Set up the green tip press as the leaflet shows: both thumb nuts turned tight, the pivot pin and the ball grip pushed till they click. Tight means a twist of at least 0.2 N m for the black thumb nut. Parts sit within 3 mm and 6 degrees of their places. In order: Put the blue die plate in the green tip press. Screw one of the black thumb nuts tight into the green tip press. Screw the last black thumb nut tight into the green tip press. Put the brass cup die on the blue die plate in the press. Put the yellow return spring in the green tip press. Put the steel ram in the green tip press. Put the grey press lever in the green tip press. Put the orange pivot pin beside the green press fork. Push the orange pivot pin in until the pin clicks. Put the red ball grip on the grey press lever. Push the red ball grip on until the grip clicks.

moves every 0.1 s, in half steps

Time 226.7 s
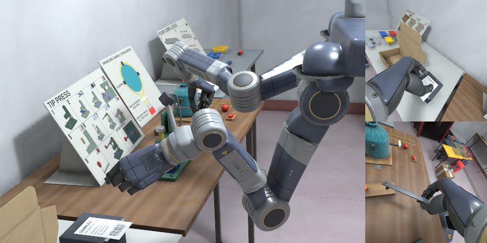C519 R502645691486599502579510560007t515534624i523556625m507557626r490543556l478542551e537609614 L456625520445562557572500569020t515477625i515429625m506456574r490460566l478461560e540658537

R483466483495464503500
R483466483493464502500
R482466485493464502500
R483466486493464502500e497474487
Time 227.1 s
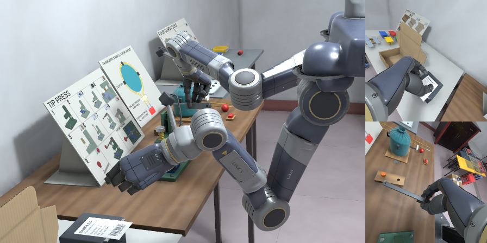C519 R498638687485599493559514579007t515534624i523556625m507557626r490543556l478542551e537606610 L456625520445562557572500569020t515477625i515429625m506456574r490460566l478461560e540658537

R483466486495464503500
R482466485495464503500
R482466485493464502500
R480466483492464504500
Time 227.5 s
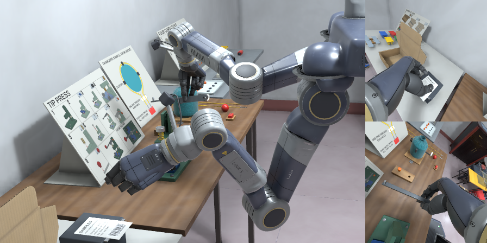C519 R493630683487598484535520592007t515534624i523556625m507557626r490543556l478542551e537601607 L456625520445562557572500569020t515477625i515429625m506456574r490460566l478461560e540658537

R484470484495468503500
R492482491496480502500
R500494497
hold
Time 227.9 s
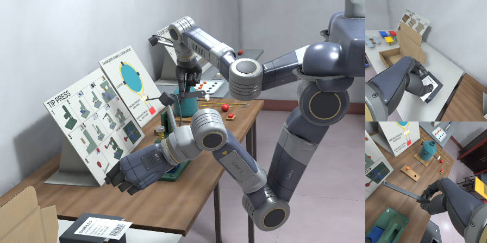C519 R491628681488597480523522595007t515534624i523556625m507557626r490543556l478542551e537598607 L456625520445561557572500569020t515477625i515429625m506456574r490460566l478461560e540658537

hold
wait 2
Rt503515495i499493498m499492496
R504498501
hold
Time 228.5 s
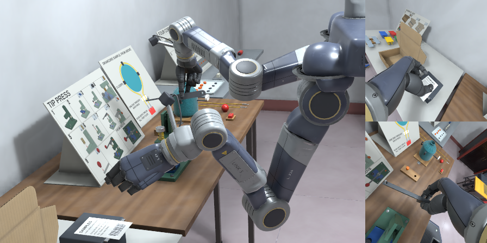C519 R491628681488597480523522595007t516534624i524557626m506557625r490543556l478542551e537598607 L456625520445562557572500569020t515477625i515429625m506456574r490460566l478461560e540658537

hold
R494488492499484502500
R486478483495468503500e499476494
R482476478492464504500e501472493
